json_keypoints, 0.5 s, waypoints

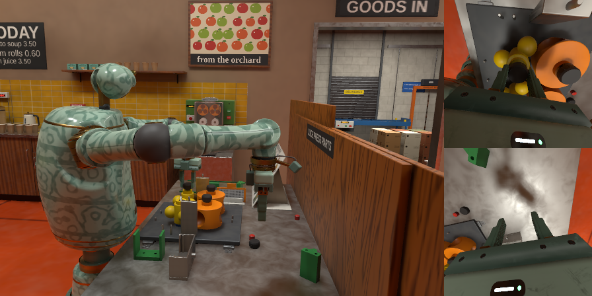R 520 -405 1100, 0 -1 -100, -25 -97 1, 54. L 357 163 1017, 0 1 -100, 91 -41 -1, 38. Base. Camera 266 -1201 1418, 17 97 -17, 98 -17 2
{"right": {"points": [520.0, -403.4, 1220.1, 529.3, -368.8, 1099.7, 510.4, -440.6, 1100.5]}, "left": {"points": [358.0, 161.3, 1137.2, 383.9, 150.7, 1017.0, 331.0, 174.5, 1017.5]}, "base": [0.0, 0.0, 0.000]}

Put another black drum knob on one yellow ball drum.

{"right": {"points": [521.0, -403.3, 1219.8, 530.2, -368.7, 1099.4, 511.3, -440.5, 1100.2]}, "left": {"points": [358.5, 162.0, 1134.2, 358.3, 138.7, 1014.0, 357.2, 186.9, 1014.4]}, "base": [0.0, -0.1, 0.000]}
